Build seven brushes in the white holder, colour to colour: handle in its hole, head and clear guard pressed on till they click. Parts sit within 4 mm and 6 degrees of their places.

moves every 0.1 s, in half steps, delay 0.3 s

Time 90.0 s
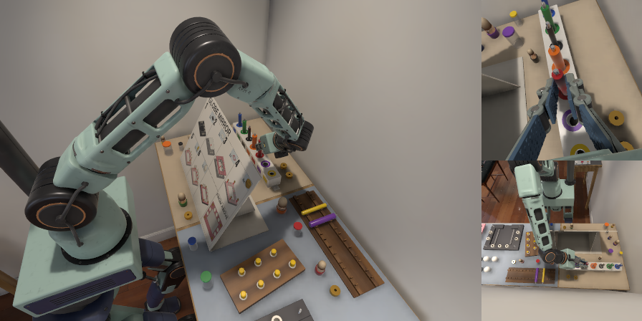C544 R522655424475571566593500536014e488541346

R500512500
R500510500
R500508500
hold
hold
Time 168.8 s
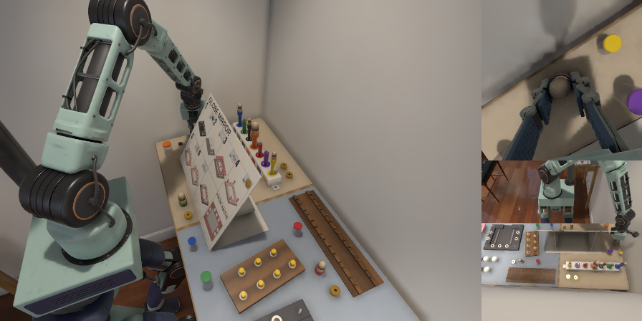C544 R457672467498596526600500507029e441540391

R477440489
R477428489
R481422488e464456463
R498414492e472458461
R515408492e488462458
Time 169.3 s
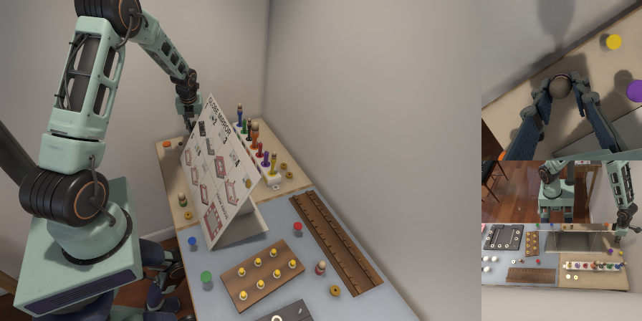C544 R453661465498596527600500507029e436531385

R534406494e500470459
R542404496e505476462
R549406497498502499500e507480468
R552408496e508484473
R561422496500506500500
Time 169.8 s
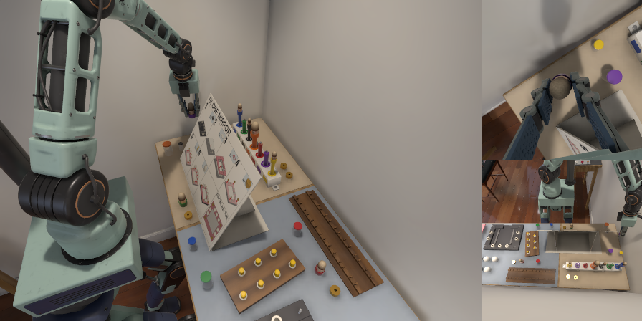C544 R456637463498596526600500507029e433521373

R572438493500512500500
R588456489500518500500
R595472485500522500500
R592490474500522500500
R585504461500516500500
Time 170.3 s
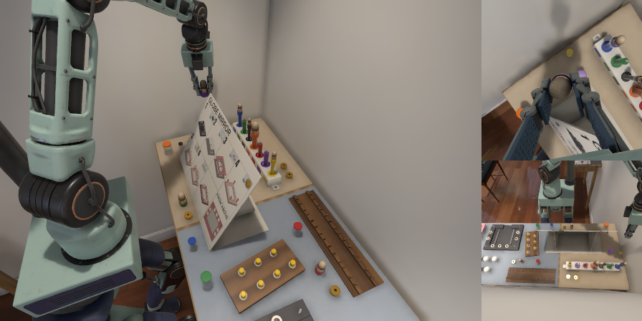C544 R473615461500597526600500500029e437519368

R573520445500510498500
R566534431
R560540424
R557542422
R557542420500502500500
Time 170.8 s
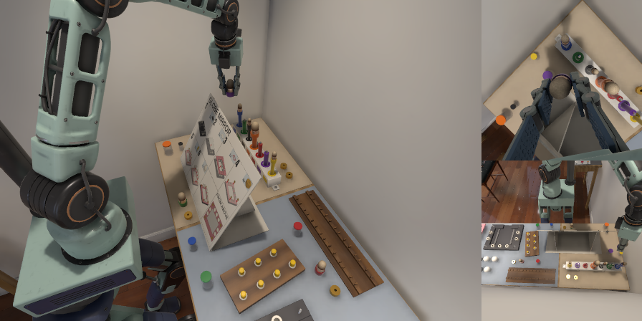C544 R497616451504597525599500485029e445520366

R555542421
R555544421e525504486
R555544423
R550544433
R540542443
